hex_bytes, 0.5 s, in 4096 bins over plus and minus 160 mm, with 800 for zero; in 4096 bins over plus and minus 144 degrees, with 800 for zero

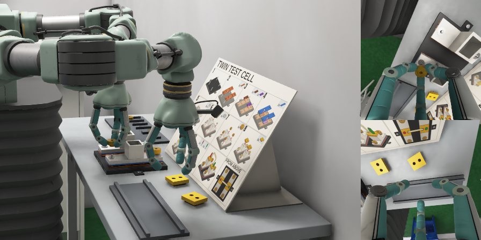R 4 435 1225, 0 100 1, -32 1 -95, 55, tips 0 -35 146, 31 17 147, -31 18 147. L -154 456 1439, 0 100 -1, 19 1 98, 19, tips 0 18 146, 16 -8 146, -15 -9 146. Base. Camera 535, 1 27 96, 100 -4 0

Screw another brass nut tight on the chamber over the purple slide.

8008008008008008009C68008008008008008008008008008017FE8407F58057FDF80800800800800800800800800800800800800
